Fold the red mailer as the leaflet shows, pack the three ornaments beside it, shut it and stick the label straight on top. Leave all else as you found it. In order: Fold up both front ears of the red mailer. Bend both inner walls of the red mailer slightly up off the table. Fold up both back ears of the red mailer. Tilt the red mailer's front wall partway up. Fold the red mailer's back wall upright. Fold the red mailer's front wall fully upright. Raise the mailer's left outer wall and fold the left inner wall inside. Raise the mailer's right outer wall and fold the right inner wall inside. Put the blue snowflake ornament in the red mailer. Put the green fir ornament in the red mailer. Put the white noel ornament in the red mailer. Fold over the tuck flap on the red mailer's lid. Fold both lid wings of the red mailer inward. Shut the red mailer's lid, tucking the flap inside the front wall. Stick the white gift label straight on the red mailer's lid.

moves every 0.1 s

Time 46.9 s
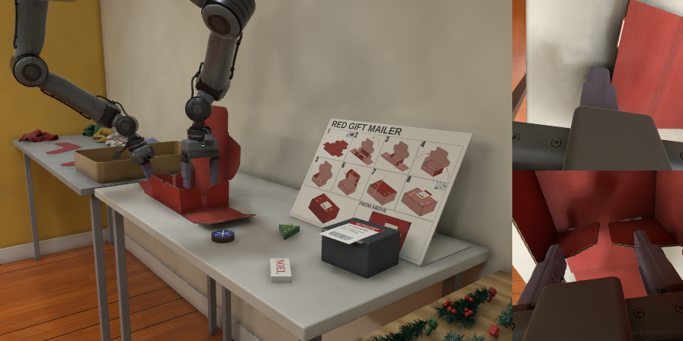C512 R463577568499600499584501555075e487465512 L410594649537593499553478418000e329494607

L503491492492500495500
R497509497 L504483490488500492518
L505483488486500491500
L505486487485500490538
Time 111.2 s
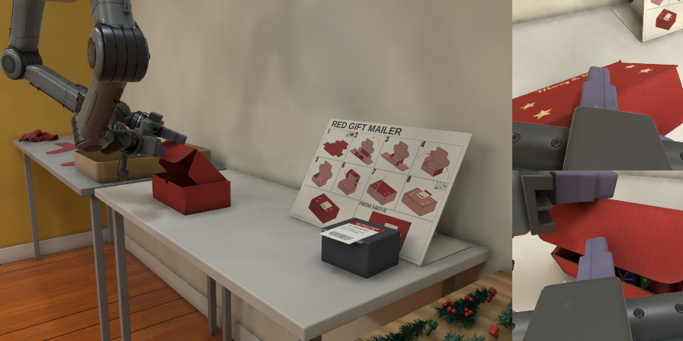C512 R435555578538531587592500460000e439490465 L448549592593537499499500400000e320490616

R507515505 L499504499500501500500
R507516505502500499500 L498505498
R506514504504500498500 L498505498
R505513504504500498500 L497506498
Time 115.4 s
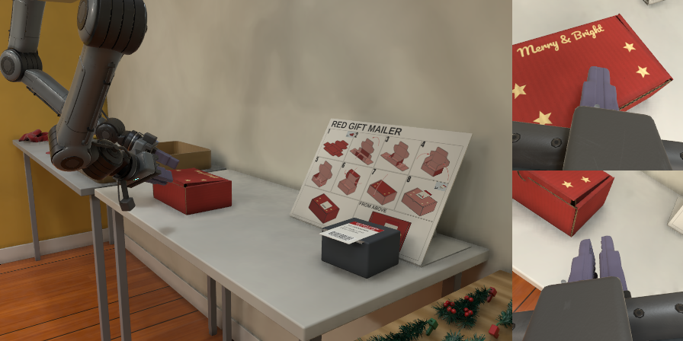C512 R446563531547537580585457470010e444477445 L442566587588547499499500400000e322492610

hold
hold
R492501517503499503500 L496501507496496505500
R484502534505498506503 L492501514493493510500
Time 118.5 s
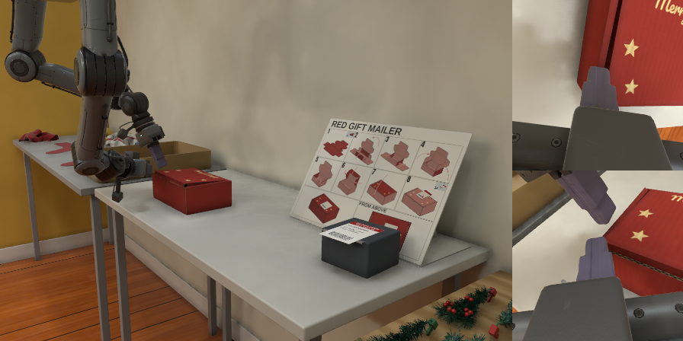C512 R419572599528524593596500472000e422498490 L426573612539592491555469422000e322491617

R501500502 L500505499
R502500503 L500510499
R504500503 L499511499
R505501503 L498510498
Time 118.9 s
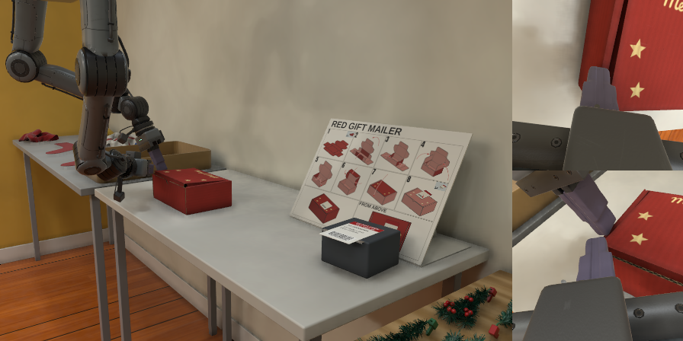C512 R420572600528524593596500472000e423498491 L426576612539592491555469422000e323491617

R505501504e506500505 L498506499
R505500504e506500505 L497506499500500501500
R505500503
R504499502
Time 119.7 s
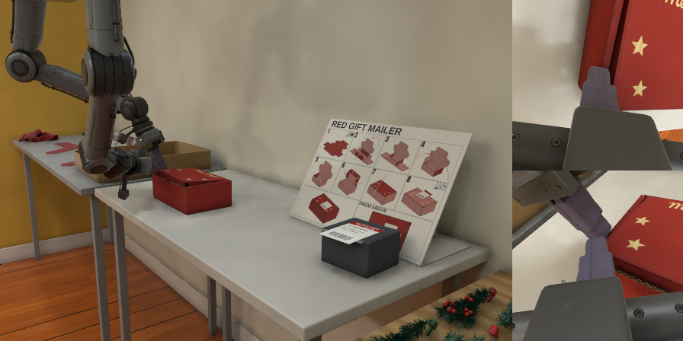C512 R423571602527525593596500472000e425498492 L426576612539591491555468423000e323491616

R502493501501500500500
R502494501
hold
R501498500500500500500
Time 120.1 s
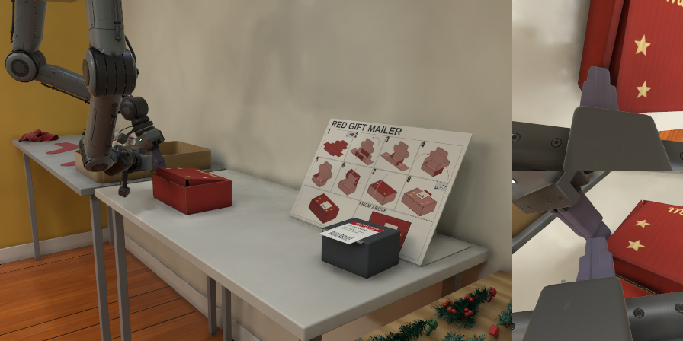C512 R423569602527524593596500472000e427498491 L426576612539591491555468423000e323491616

hold
hold
R492500493 L499503499
R486499484499501500500 L500500499
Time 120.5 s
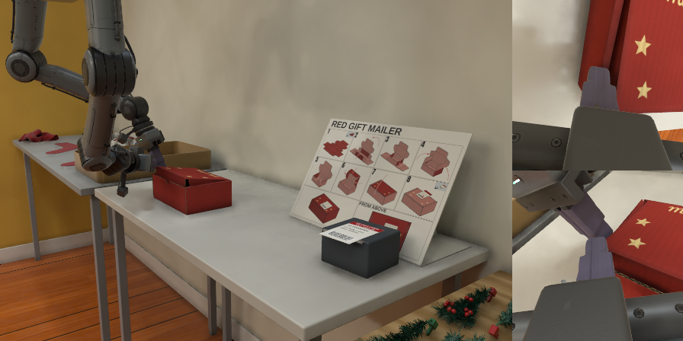C512 R421569600527524593596500472000e427498490 L426576612539592490555469423000e323491616

R497500470495505502500 L500494501501500499500
R516502460492509504500 L500489504503501497500
R524502455490511505500e510492465 L500493506504501495500
R524502455490512505500e510491467 L499499505504502494500
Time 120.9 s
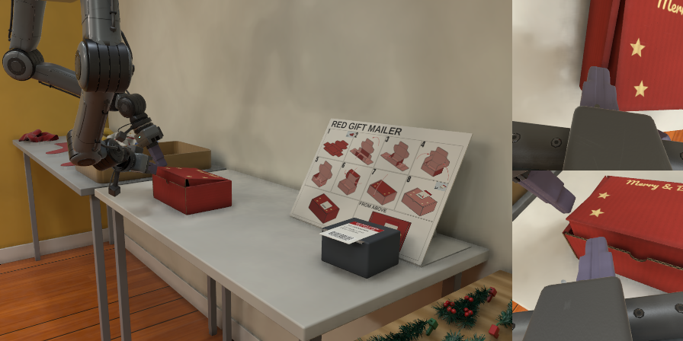C512 R427569583538538585591501459000e429495476 L426573613543590494552469421000e320490618

R523502456490512505500 L499502505505502493500
R524503455490511505500 L499503506505502492500
R526504457491510508500 L498504505505502492500
R527506461493508511500 L499504506506502493500
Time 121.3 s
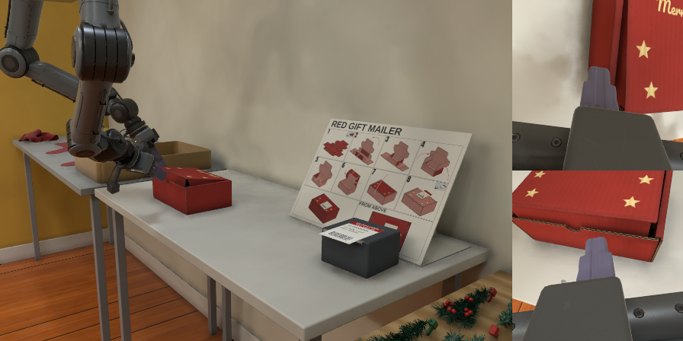C512 R438570564545554571583504445000e433490462 L425574616553585499546470417000e316488619

R527507467496506514500e525482475 L500503505505502493500
R527509473498505516500e530481479 L499504505505501493500
R529512480499504517500 L499506505505501493500
R531514486498503516500 L500507504505502493500
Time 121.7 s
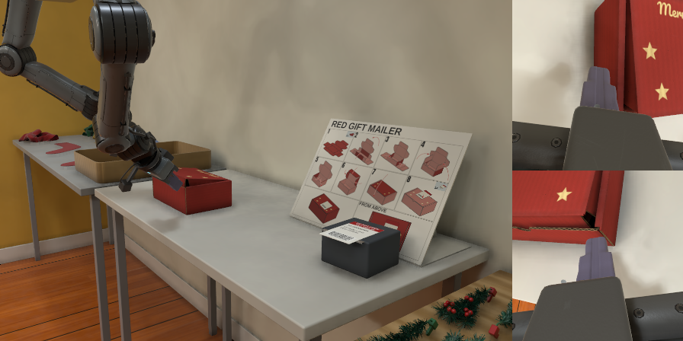C512 R451575553535566566576521438000e445482453 L425577618562578504541472413000e314487618

R533518502497502511500 L503511504505502494500
R534521519497501507500 L506517502504501495500
R533522527497500506500 L508520500502501497500
R531521525497500505500 L509520497
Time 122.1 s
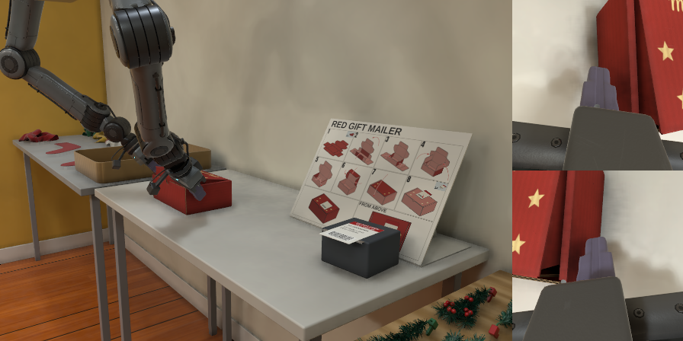C512 R466584561529572563572527436000e452483459 L428584618567574506537473411000e318489616

R516513517498500503500 L508512496
R501504510 L504504494
R494501506 L503500493
R496500505 L504500494
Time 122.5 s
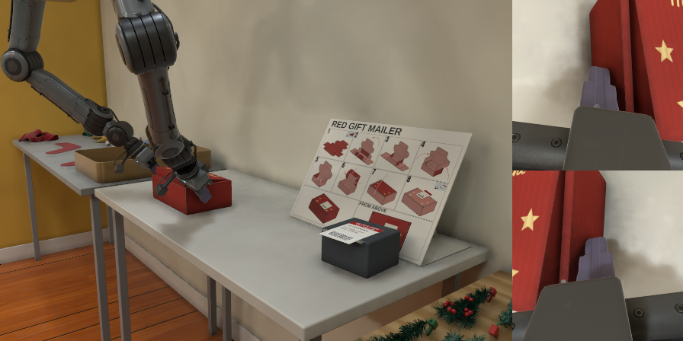C512 R467586565527574562572527436000e453485464 L430586616567574506538473411000e321491614

R498499504 L503500497
hold
hold
R498496504498499504500e508497501 L503497497497500503500
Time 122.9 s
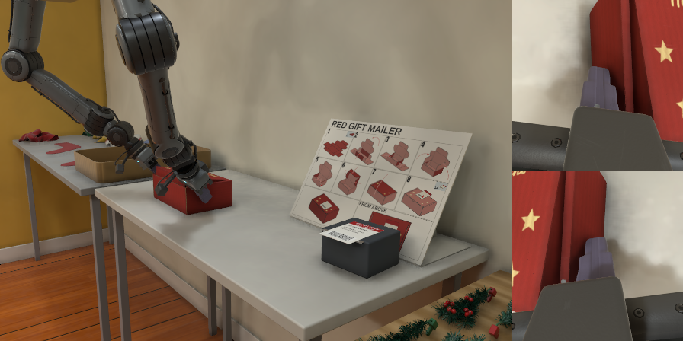C512 R467586565527575561571527435000e453485465 L431586616566575506538474411000e322491614

R499493505496499507500e514494501 L504494498494500506500
R502490507494500510500 L508490499492501509500
R502488508493500513500 L508489500491501511500
R504487509492499514500 L509488501490501512500e516501514
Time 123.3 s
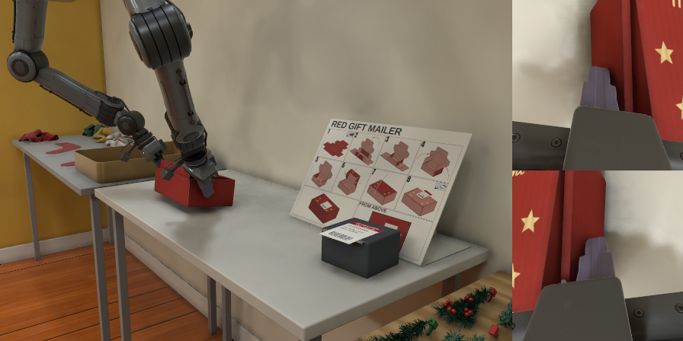C512 R469583566515584552567530432000e459482465 L433582617554584498543470415000e324491617

R504488509492499514500 L509488501489500513500e520503513
R504489509492499513500 L510489501490500512500
R503490508493499513500 L509490501491501511500
R504490509493499512500 L509491501491501511500
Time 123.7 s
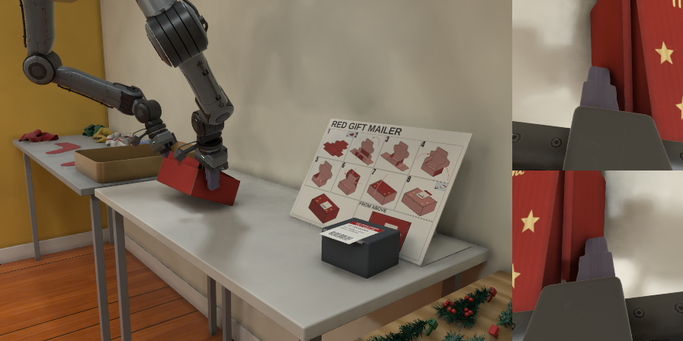C512 R472579568499592540561532428000e466481471 L435578619537592486549468419000e333493622

R504491509493499512500 L510491502490501511500
R505492510493500512500 L510492502490500510500
R505493510493500512500 L510492502491500510500
R504493509494499512500 L510493501491501510500
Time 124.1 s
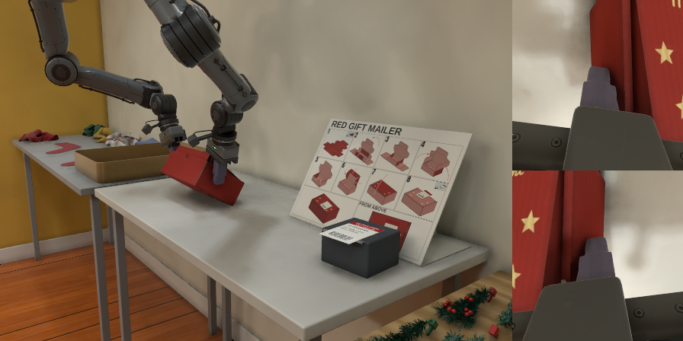C512 R475576571484594529556533424000e471481482 L439575622522594475554467423000e348494623

R504494509495499511500 L510494501492501509500
R504495509495500510500 L509495501493500508500
R502495509496500509500 L508496500493500508500
R501496508497500507500 L507496500494500506500
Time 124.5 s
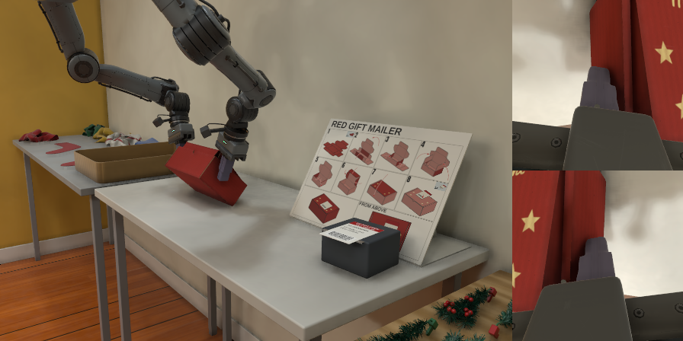C512 R478574572473594521552533421000e474480494 L441574624511594467558467426000e364492627

R500497507498500505500 L506497498496500503500
hold
R497499505 L502499496498501500500
hold
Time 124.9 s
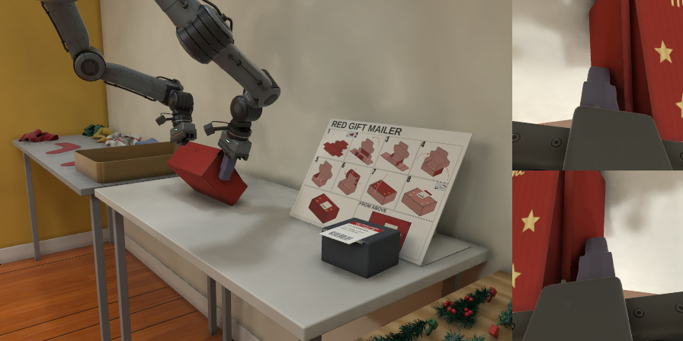C512 R479573573469593518550532420000e476479498 L442573624507593464559467426000e368490628

L503499497
hold
R496500504
R494501503504500498500 L500501496501499496500
R492502501506500494500 L497502494504499493500
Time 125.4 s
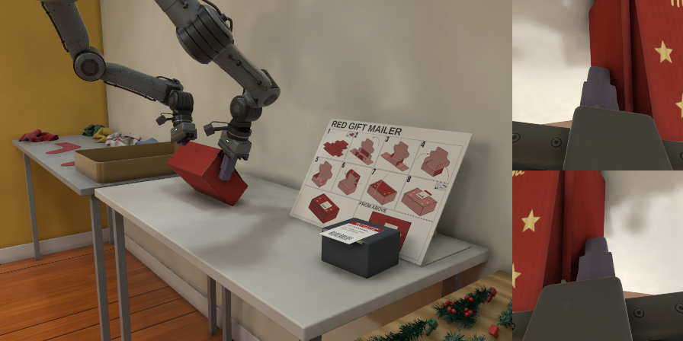C512 R479573573471594520551533420000e475479496 L442573624509593466559467426000e366491627

R488504498508499491500 L492505490506500490500
R487505497510499489500 L492505490508500487500
R486507497512500487500 L491507490509500485500
R485508497512500486500e484501461 L491508489510501484500
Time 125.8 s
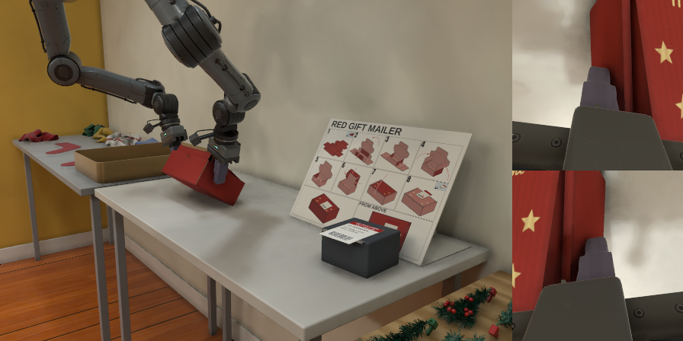C512 R475576571484594529556533424000e470481481 L439575622522594476554467423000e347494623

R485508497512500486500 L492509489510501484500
R486509497513499486500 L493509490509500484500
R487509498512499487500 L493509490509500485500
R489508499511500487500 L493509491509501486500
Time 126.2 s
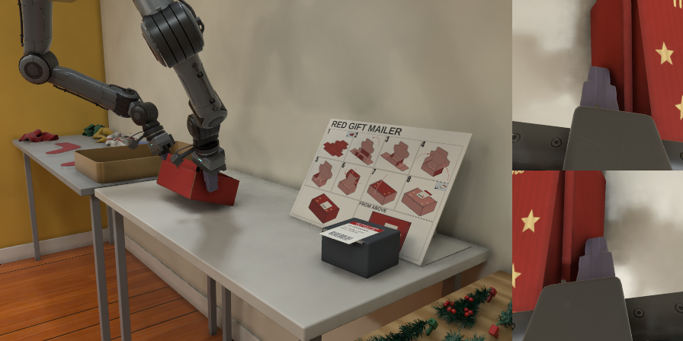C512 R470581567507589545564531430000e463481468 L434580618545589491546469417000e329492620

R491508500511500488500 L495508492509501486500
R491508499510499489500 L496508493508500487500
R492507500508499491500 L497507493506500489500
R493506501507500492500 L499505494505501491500
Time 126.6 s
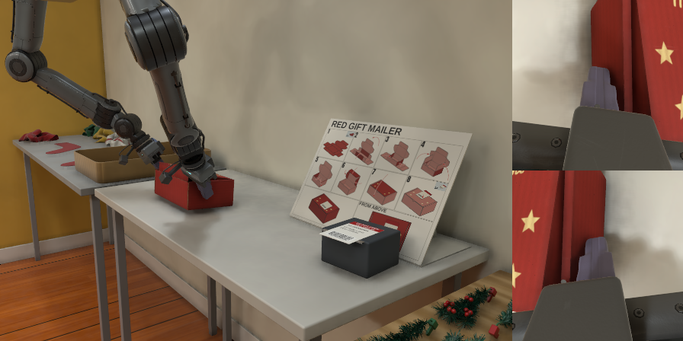C512 R468584566521580556569528434000e457484464 L431584616560580502541472413000e323491616

R495504502506500494500 L500504495504501493500
R495502501504499496500 L500503496503500495500
R497501502503499497500 L500502495502500496500
R497501502503499497500 L500501496501501497500
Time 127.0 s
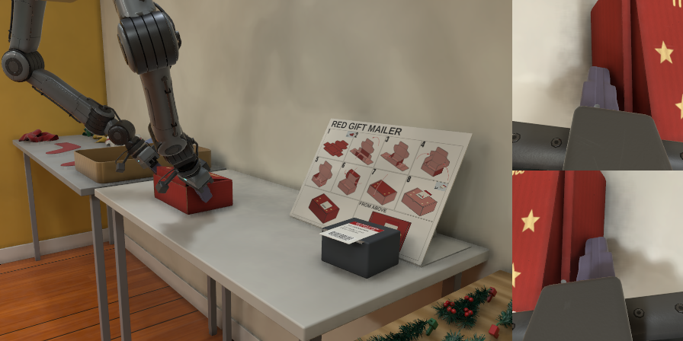C512 R467586565527575560571526435000e453485465 L431586616566575507539474412000e322491614

R498501499 L498501500500501498500
R500499495 L496498503
R503492488 L490483507499501500500
R503485482e509486481 L486467507498501502500
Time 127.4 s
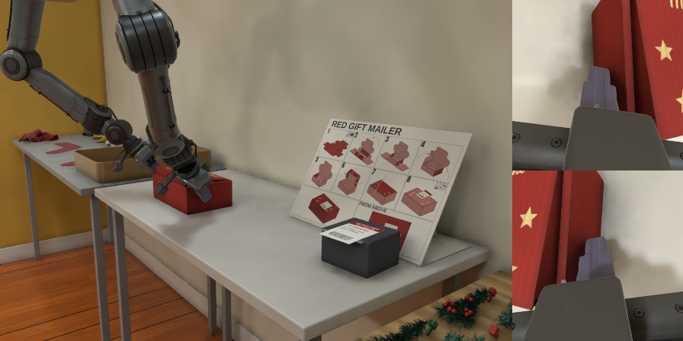C512 R467586564527574562572527436000e453484462 L429585617567574506538473411000e318490615

R500482480500499499500e510484479 L491464498495503506500
R499482480499497496510 L500469488491506509500
R499484481498496494507 L506474483490507511500
R497487484498495493508 L507478481490507512500
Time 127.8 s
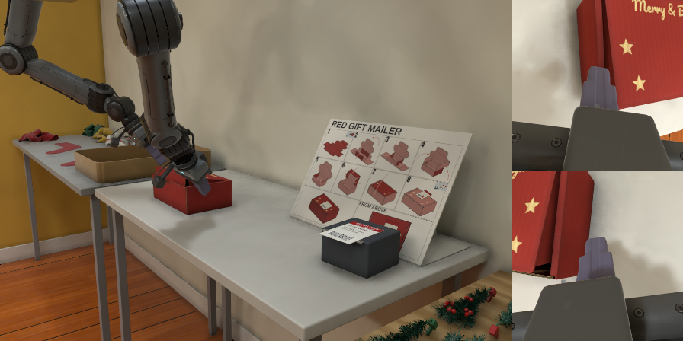C512 R468577554529573561576522438000e457477453 L427569613557582493535468412000e314486623

R495489486498494492500 L511482475490506511500
R495490487498494492506 L516486470492506510500e530511502
R496490486497495492500 L521494465495504506500
R496489486497494492504 L525503463
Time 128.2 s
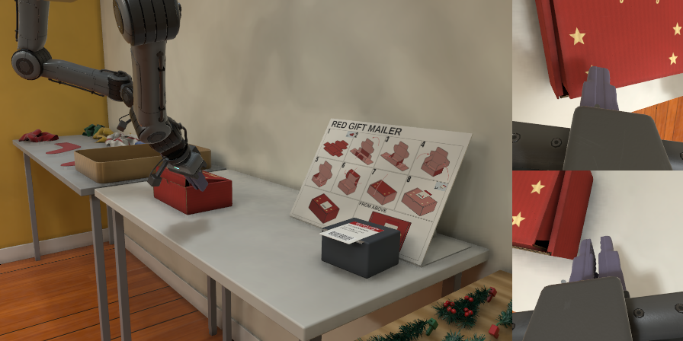C512 R466572548532572561583510445008e457473448 L433563601545587480532463413000e325490623

R494490486498494493500 L525512463499500501500
R495491487498495493500 L523516468
R498494493499497495500 L513514482
L503511494
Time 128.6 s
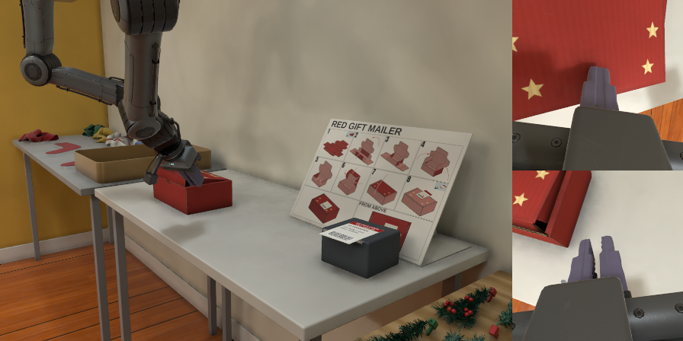C512 R464569542535571562587500451010e457470445 L443569588544587479533462413000e335494616

R499500501500500500500 L499510501
L500510501
L500510500
L500509500
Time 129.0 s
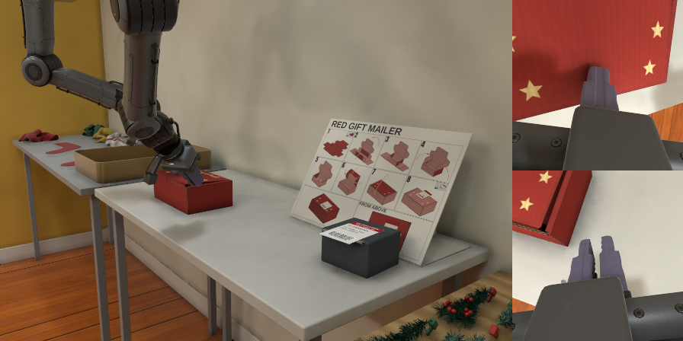C512 R464569543535571562587500451010e457470445 L442573588544587479533462413000e336495615

L500508500
L500506500
L500504500
hold
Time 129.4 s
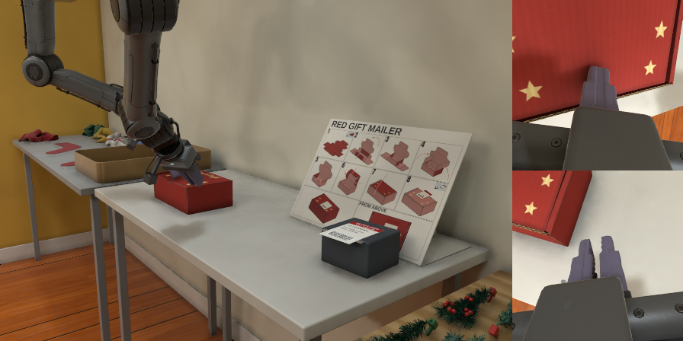C512 R464569543535571562587500451010e457470445 L442575588544587479533462413000e336495615

hold
R513496484498496495500 L500492500
R526493467496491490504 L498482501501501500500
R532491459495489488500 L495480503502502500500
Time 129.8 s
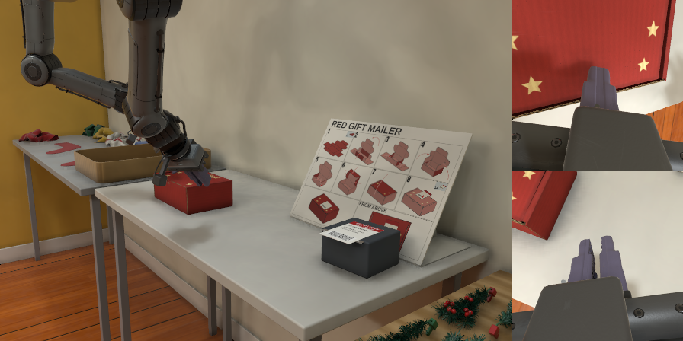C512 R469567536536570562590492457010e460465441 L442572588544587479532463413000e335494616

R530491461495490488506 L491482508503504501500
R529491463495490488500 L489486513504505501500
R531492462495490488500 L488489515505506501500
R531492461495490489500 L487490514505506502500e494494516
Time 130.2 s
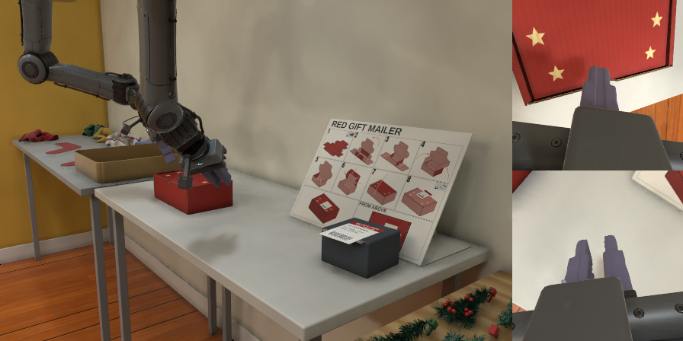C512 R485563517539568563592470475016e465453435 L436565594541589482525470408000e331492620

R530491461496490489504 L487490514505507502500
R530491462496490488500 L487491516505507502500
R529492462495490488503 L487492515504506502500
R530491462495490488500 L487491515504506502500
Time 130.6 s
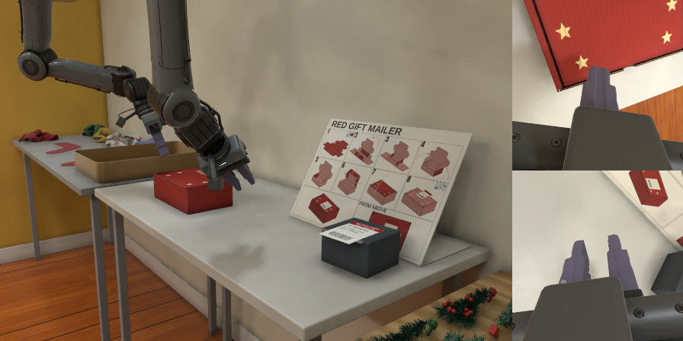C512 R498559500541565564588453492023e467443432 L430561601537592485517477404000e328490626

R531491461495490488500 L487491516505506502500
R530491462495490488500 L488491516505506501500
R530492462495490488504 L488491515505506501500
R529492462495490489500 L487491515505507502500
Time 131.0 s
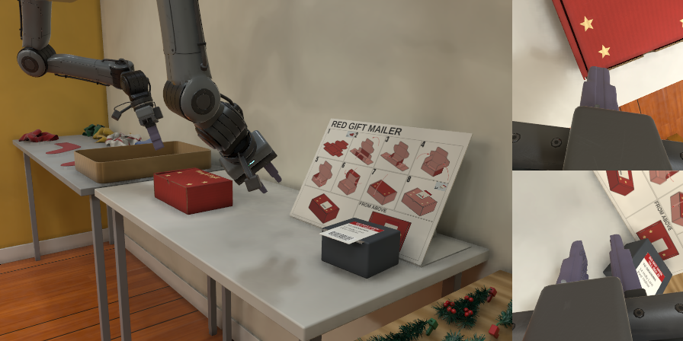C512 R511555483542562566578438509027e469438430 L425556607534593488508485401000e325487631

R529491462495490489500 L487491515505507502500
R530491462496490488500 L487491516505506502500
R530492462496490488504 L487491515505506502500
R529492462495490488500 L487491515505506502500
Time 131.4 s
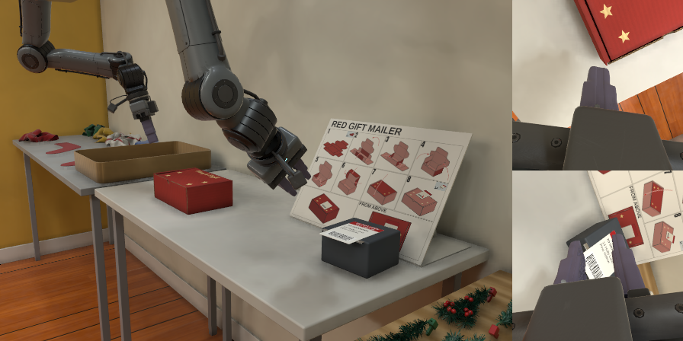C512 R525551466542559569563426525031e468438430 L419552614530595493498493400000e323483636

R530491461495491488500e499515506 L487492516505506501500
R530492462495491488500 L488491516505507501500
R528492466496491489500 L488492514505506502500
R517495478497494493500 L493495509
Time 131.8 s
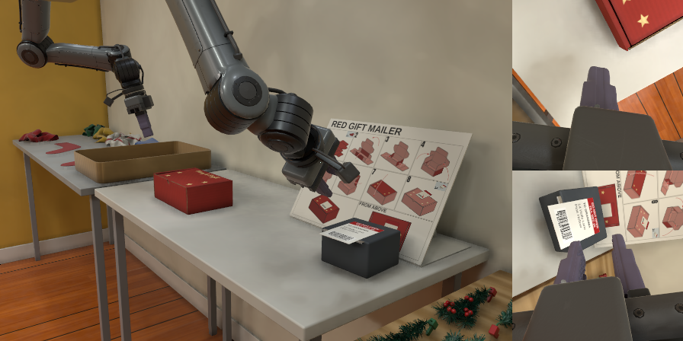C512 R537547450542557571545419538031e467448434 L414549621528596497490500401000e320479642

R505499491498498498503
L500500500500501500500
R501500500500501500500
hold
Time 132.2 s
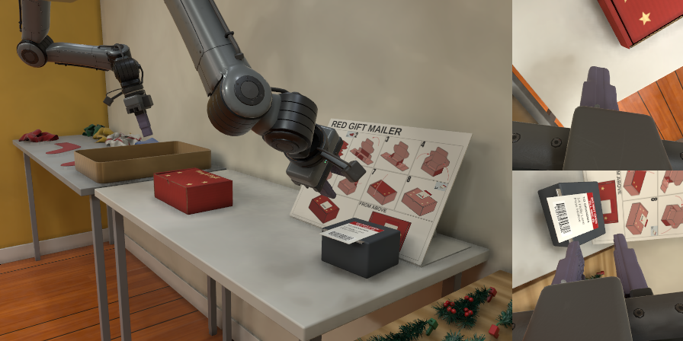C512 R537547450542557571545419539034e466450435 L414548621528596497489500401000e320478642

hold
hold
R500502500 L500502500
R500509500e499509499 L500509500e501509501
R500517500e499517499 L499517500e501518501
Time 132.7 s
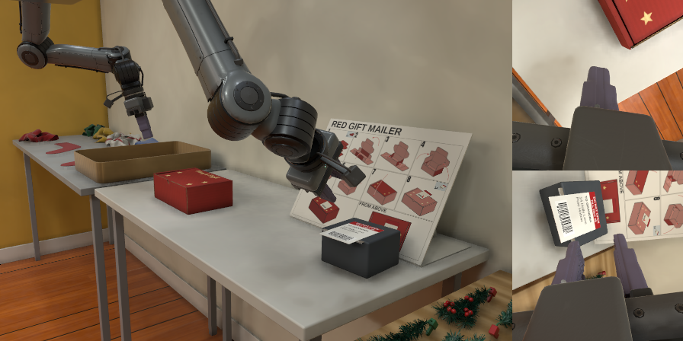C512 R537550450542557571545419538034e466452435 L414552621527596497489500401000e320480642

R499522500e499523500 L499522500e500522500
R500522499e499523501 L500522500e500521500
R500520500e500519499 L500520499e501521500
R500513500e501511498 L500513500e501516501
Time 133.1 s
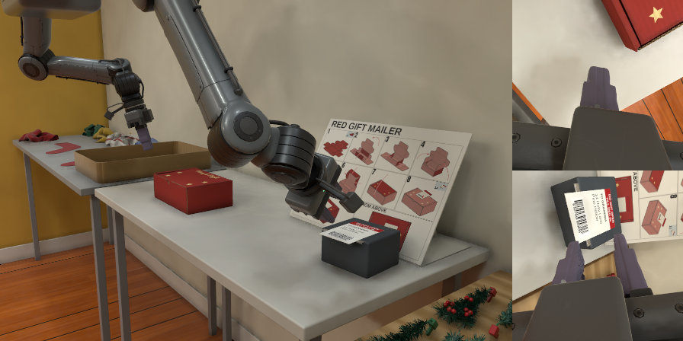C512 R537559450542557571545419538034e466462435 L413560621527596497489500401000e320489642

hold
hold
hold
hold
hold
